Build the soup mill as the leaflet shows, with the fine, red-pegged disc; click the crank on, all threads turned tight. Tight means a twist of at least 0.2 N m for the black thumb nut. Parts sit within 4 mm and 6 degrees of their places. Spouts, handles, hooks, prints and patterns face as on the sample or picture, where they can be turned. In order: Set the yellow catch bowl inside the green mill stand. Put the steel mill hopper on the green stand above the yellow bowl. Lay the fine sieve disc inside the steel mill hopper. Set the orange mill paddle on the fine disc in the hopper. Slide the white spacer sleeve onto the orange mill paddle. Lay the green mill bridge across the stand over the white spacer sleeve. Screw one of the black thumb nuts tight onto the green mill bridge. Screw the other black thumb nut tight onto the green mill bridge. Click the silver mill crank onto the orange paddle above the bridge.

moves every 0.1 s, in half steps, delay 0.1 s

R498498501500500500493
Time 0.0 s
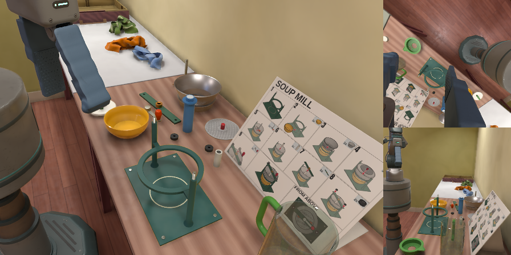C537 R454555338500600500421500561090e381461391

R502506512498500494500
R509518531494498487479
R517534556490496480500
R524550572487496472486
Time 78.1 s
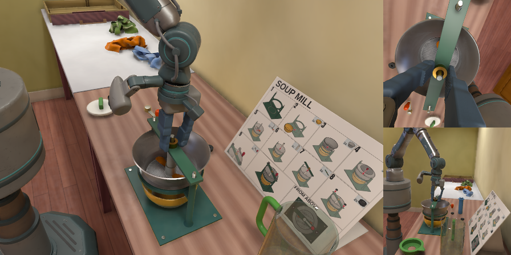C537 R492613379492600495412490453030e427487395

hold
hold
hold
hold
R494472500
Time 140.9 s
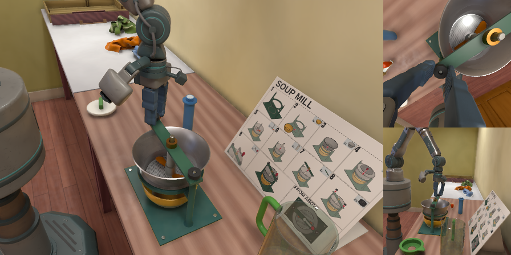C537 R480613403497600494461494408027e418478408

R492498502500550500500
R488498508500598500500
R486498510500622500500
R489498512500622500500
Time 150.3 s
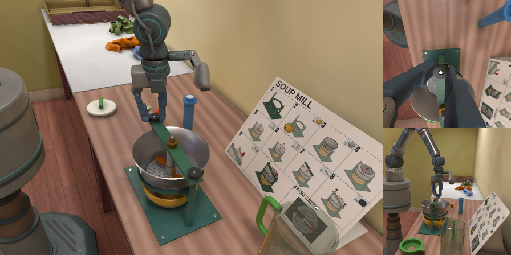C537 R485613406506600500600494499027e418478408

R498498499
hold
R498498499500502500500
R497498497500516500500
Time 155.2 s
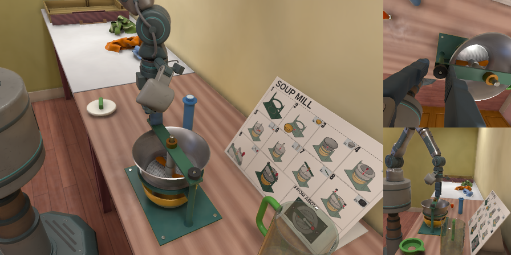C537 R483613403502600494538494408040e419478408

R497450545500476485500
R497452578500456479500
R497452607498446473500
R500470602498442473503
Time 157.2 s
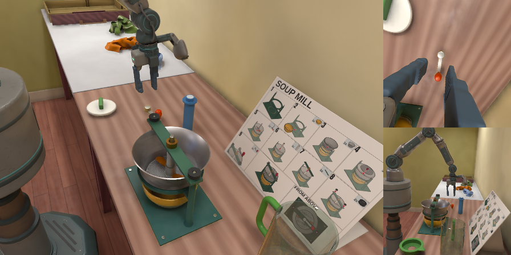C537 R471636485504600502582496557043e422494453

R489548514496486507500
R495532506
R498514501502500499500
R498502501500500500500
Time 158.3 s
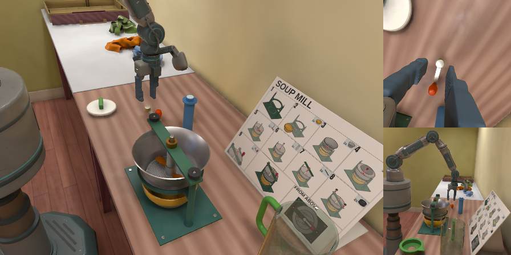C537 R470644487500600500578500562043e426501457

R497538497
R496554495
R496554495
R494542494
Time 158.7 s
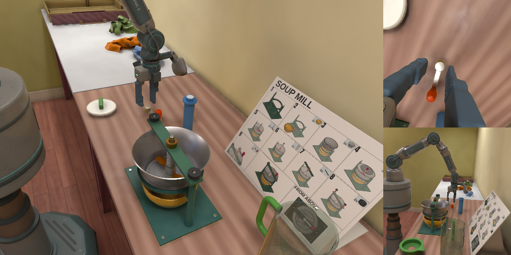C537 R470652486500600499578501562043e430508459

R491526492
R493510496
hold
hold
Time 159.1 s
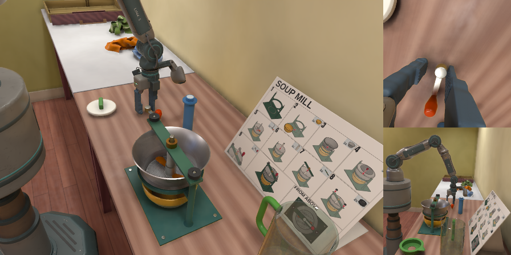C537 R469658485500600500578500562043e431510460

R496498499500500500460
R496498499500500500460
R498498499500500500460
R498498501500500500469
hold
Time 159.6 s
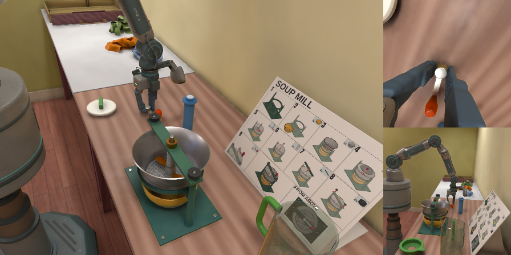C537 R469658485500600500578500562025e431510459

hold
hold
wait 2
R501474496
R503446489
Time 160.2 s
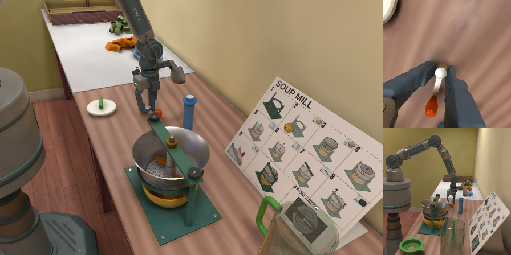C537 R469657485500600500578500562025e431510460

R509414474500498500500
R513400461
R517392453500496500500
R518394449
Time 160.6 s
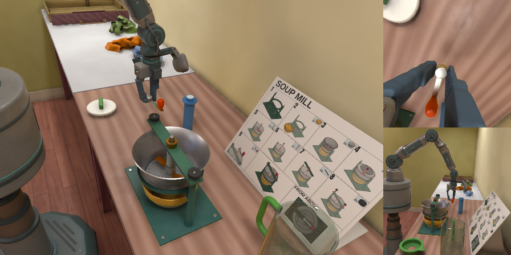C537 R472638478500600500577500564024e425495450

R520394448498496501500
R521396446
R524400441
R524408434
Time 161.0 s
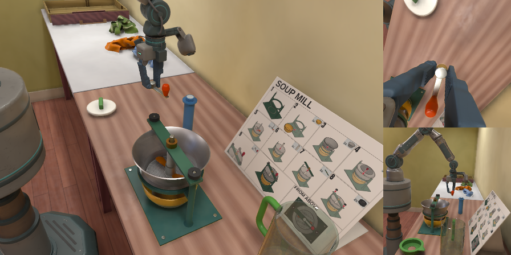C537 R477617467500600500576500565024e418483439

R527418423500502500500
R530432412498506499500
R531456401498508499500
R531480395498510501500
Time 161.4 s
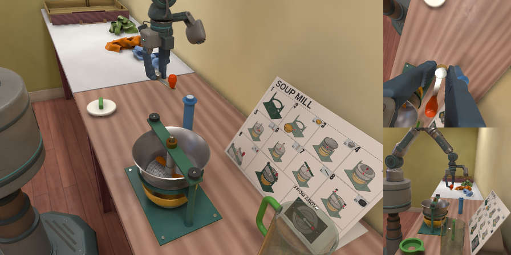C537 R484603449500600500578500562024e415477428

R527492389500510500500
R526492386499510498500
R522490385498510499500
R520488385498510499500
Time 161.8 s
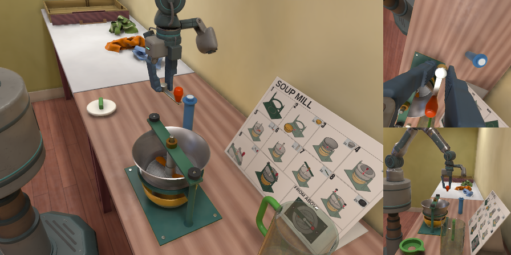C537 R489602429500600501582500557024e417477420

R518490386498508501500
R517490384498508501500
R517490384498508499500
R516492388498508499500
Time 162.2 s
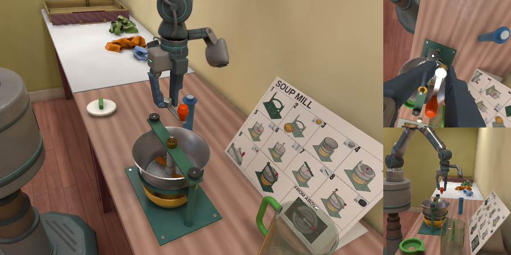C537 R494600402500600500586500551024e419478406

R513496398498508499500
R511502413498506501500
R507506439500504500500
R504510463
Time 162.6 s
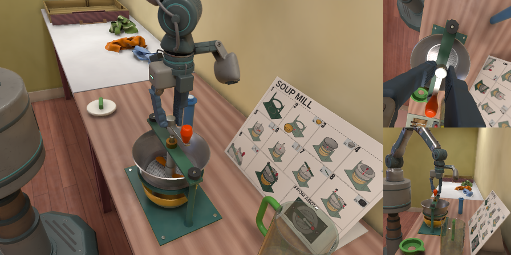C537 R497601384499600500588501548024e421481398

R499506484
hold
hold
R498496501
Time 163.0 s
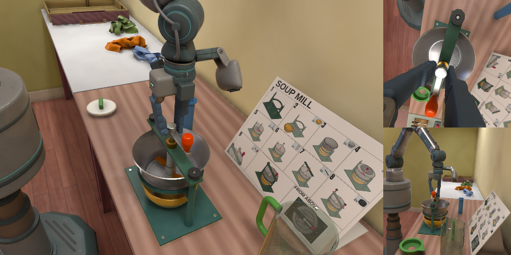C537 R498602382500600500588500547024e422482397

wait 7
R498500499
R498504501499502498500
R500506500
R500506500499502498500
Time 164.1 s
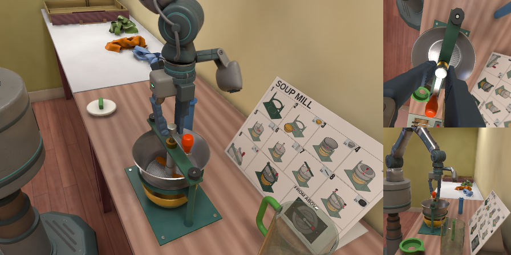C537 R498603382500600500588500547024e423482397

R498506499500502500500
R498508499
R498508499
R498506501
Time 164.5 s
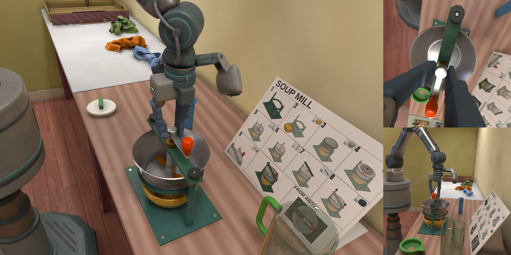C537 R498606382500600500589500546024e424484396

R496506501
R496508501
R496512501
R498494501
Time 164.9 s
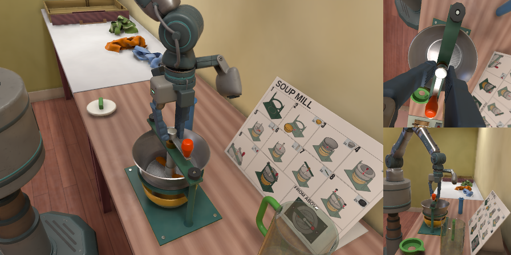C537 R498607382500600500589500546025e425484396

hold
hold
hold
hold
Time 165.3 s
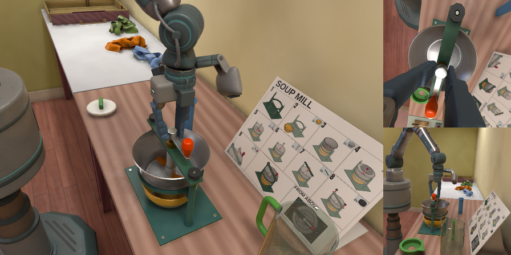C537 R498606382500600500589500546025e424484396

hold
R496496501
hold
hold
hold
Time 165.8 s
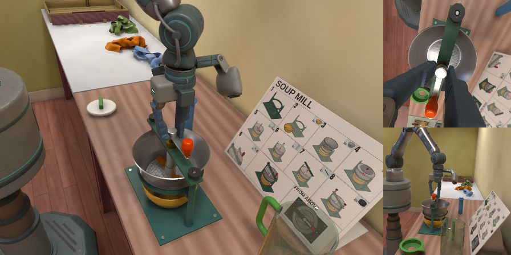C537 R498606382500600500589500546025e424484397

R496498501
R496500501
R499500502
hold
R497500503
R495500504
R492500502
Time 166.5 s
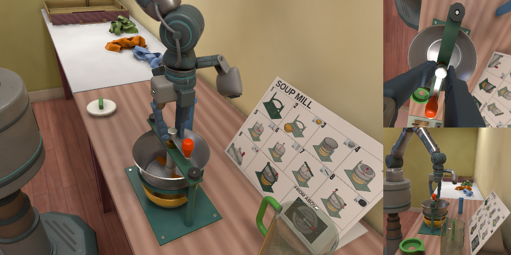C537 R498606382500600500589500546025e424484397

R494500500
R496502499
R499502498
R498500501
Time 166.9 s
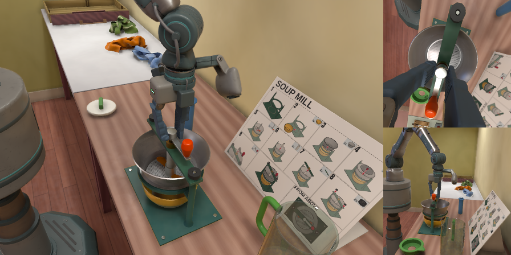C537 R498607382500600500589500546024e424484396

hold
hold
hold
R496498501
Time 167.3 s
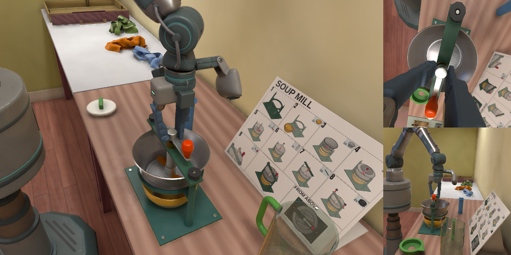C537 R498607382500600500589500546024e424484396

R496502501
R496504501
R496506501
R496506501
hold
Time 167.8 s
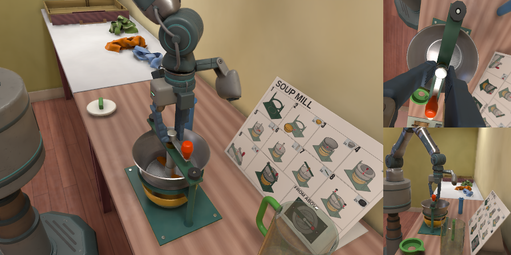C537 R498608382500600500589500546024e425485396

hold
R496496501
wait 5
R498502501
R498506501
R498510501
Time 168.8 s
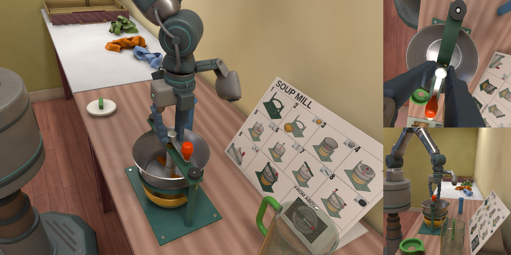C537 R498608382500600500589500546024e425485396

R498512501
hold
R497512503
hold
hold
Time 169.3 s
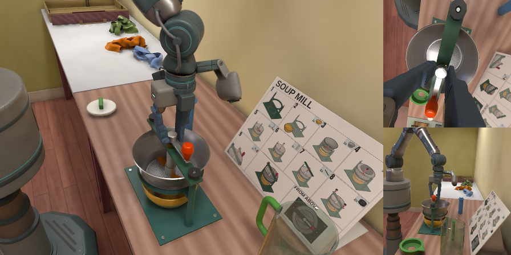C537 R498609382500600500589500546024e426485396

R497502503
R497494503
R497492503
hold
hold
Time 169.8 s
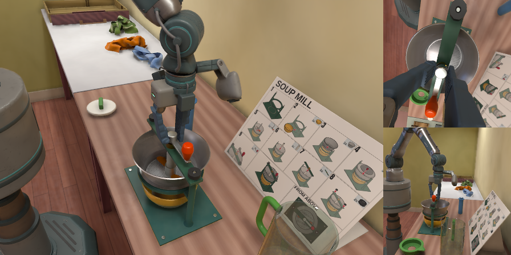C537 R498608382500600500589500546025e425485396

hold
R496498501
R498500501502502499500
hold
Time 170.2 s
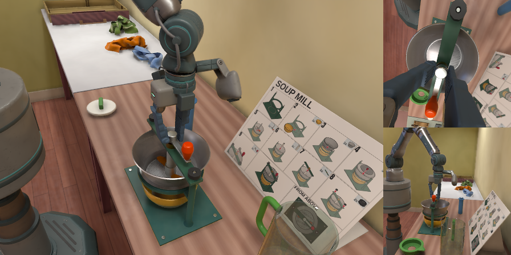C537 R498609382500600500589500546024e425485396

hold
R498498501500500500516
hold
hold
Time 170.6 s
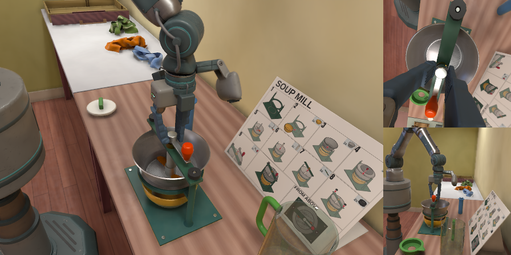C537 R498609382500600500589500545029e425485396

hold
hold
hold
R498476501
R501454502501500498500
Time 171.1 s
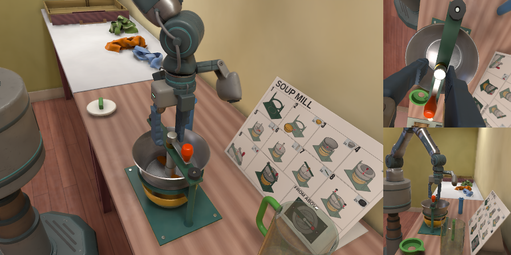C537 R498609382500600500589500545041e425485396

R496428499
R483418491503500495500
R460422479507500488500
R438436469511500480500
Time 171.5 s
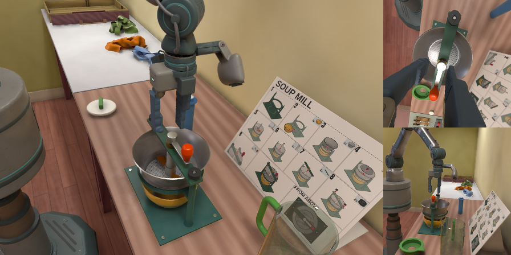C537 R498597382502600501589498545041e419479397

R424450462513500475500
R424458462513500475500
R433466466513500479500
R448470472510500484500
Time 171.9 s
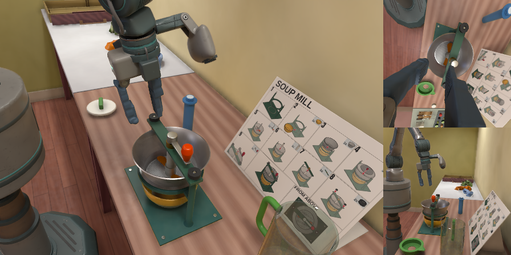C537 R484586375518598510587479544041e400467394

R463478480505500490500
R473486487504500493500
R486492494
R493496498
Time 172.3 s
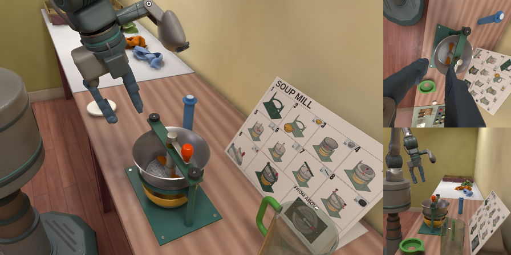C537 R476581370528595515585468543041e389463393

hold
hold
R511506507496500507500
R528516517493500512500
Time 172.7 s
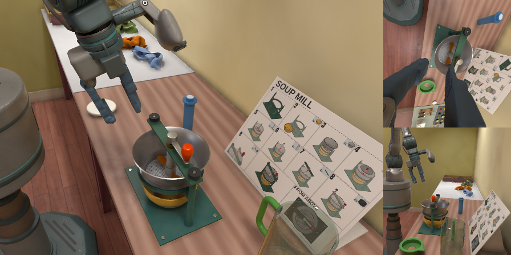C537 R476581370527595515585469543041e391464393

R553528530489500520500
R565532537487500525500
R573536541484500530500
R570540539485500527500
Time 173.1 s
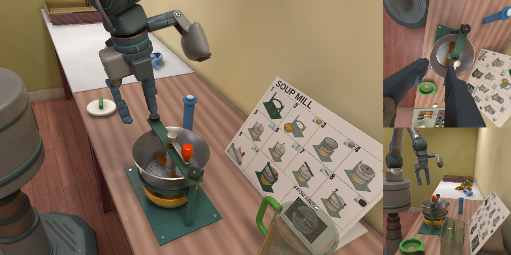C537 R487587376512599507588486545041e408472395

R558554533491500517500
R540566523496500507500
R518570511498500501500
R505562503
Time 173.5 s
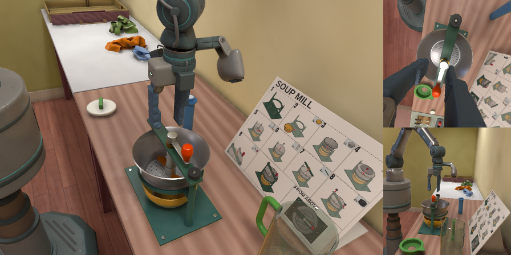C537 R499600382499600501589500545041e423483397

R494544500
R491528498
R493512498
hold
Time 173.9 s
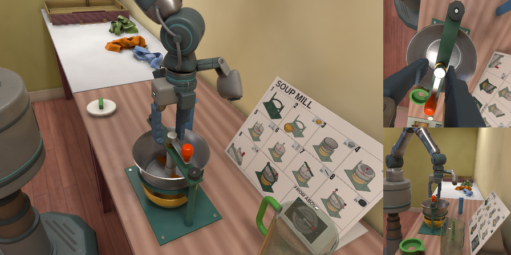C537 R498609382500600500589500545041e425485396

hold
R498496499500500500460
hold
hold
hold
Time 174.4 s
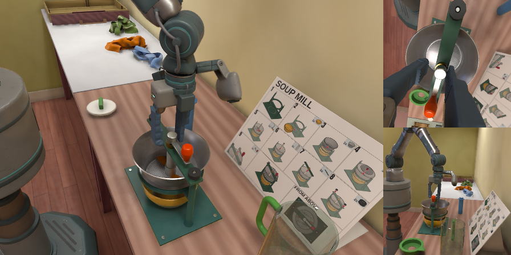C537 R498609382500600500589500545027e425485396

hold
hold
R496496501500498500500
R496496501500492500500
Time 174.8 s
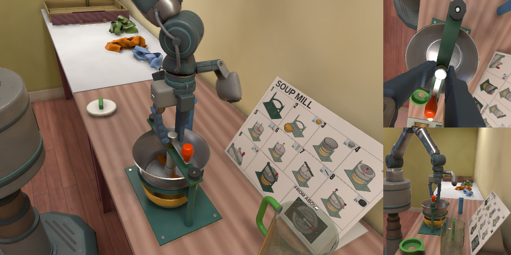C537 R498609382500600500589500546025e425485396

R496498501500488500500
R496498501500490500500
hold
hold
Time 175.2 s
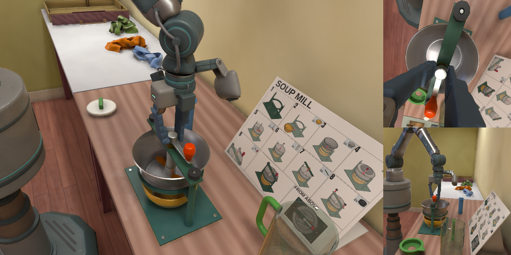C537 R498609382500600500586500551025e425485396

R498496501500500500516
hold
hold
hold
R498498499
